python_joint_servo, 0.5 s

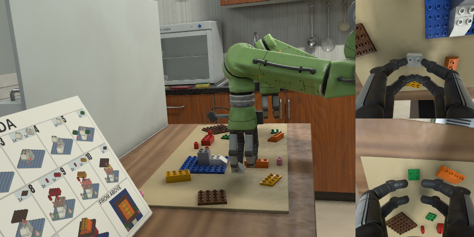R joints 27 4 0 109 119 149 -7, 396 -362 62, 0 0 -100, -15 99 0, 23, tips 18 -19 131, 18 20 131, -18 19 131, -18 -19 131. L joints -16 -27 54 74 136 126 -120, 407 102 48, 0 0 -100, -2 -100 0, 25, tips 18 19 146, 18 -22 146, -18 -5 141, -18 5 141. Torso joints 773. Base. Camera 234 1015 366, 35 -92 -20, -94 -34 -8
right.servo_j([0.478, 0.075, -0.007, 1.908, 2.079, 2.595, -0.121])
right.gripper.move(0.023)
right.move_thumb(0.018, -0.019, 0.131)
right.move_index(0.018, 0.020, 0.131)
right.move_middle(-0.018, 0.019, 0.131)
right.move_ring(-0.018, -0.019, 0.131)
left.servo_j([-0.282, -0.466, 0.937, 1.297, 2.367, 2.204, -2.090])
left.gripper.move(0.025)
left.move_thumb(0.018, 0.019, 0.146)
left.move_index(0.018, -0.022, 0.146)
left.move_middle(-0.018, -0.005, 0.141)
left.move_ring(-0.018, 0.005, 0.141)
torso.move(0.773)
base.move(0.000, 0.000, 0.000)

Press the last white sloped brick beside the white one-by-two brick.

right.move_index(0.018, 0.020, 0.130)
right.move_ring(-0.018, -0.019, 0.130)
left.servo_j([-0.384, -0.208, 0.904, 1.110, 2.324, 2.271, -1.961])
left.gripper.move(0.010)
left.move_thumb(0.018, -0.010, 0.131)
left.move_index(0.018, 0.019, 0.123)
left.move_middle(-0.018, 0.018, 0.127)
left.move_ring(-0.018, -0.018, 0.127)
